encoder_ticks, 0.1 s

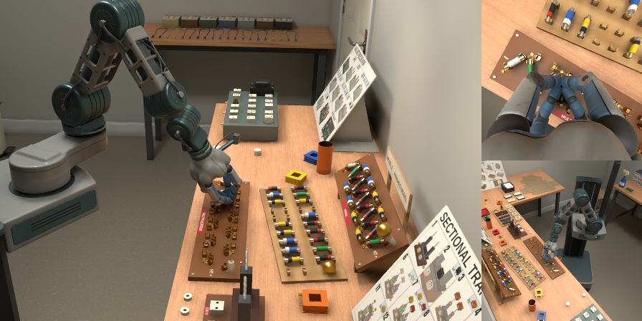R joints -10 89 25 129 -22 9 85, 416 -302 47, 42 -18 -89, -85 -41 -32, 6, tips 0 -12 157, 11 0 157, 0 13 157, -11 0 155. Torso joints 581. Base. Camera -587 -1161 794, 70 57 -44, 63 -77 1
1930,3066,2330,3518,1792,2156,3020,6,0,-12,157,11,0,157,0,13,157,-11,0,155,581,0,0,2048

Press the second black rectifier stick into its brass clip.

1931,3060,2344,3513,1797,2149,3023,0,0,-10,156,8,0,155,0,9,155,-9,0,155,580,0,0,2048
